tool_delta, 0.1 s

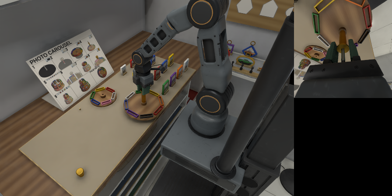R -24 630 721, 0 100 -2, 58 -2 -81, 31. Base. Camera 770, -1 69 72, 100 1 0

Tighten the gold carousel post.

R501501500501499559496
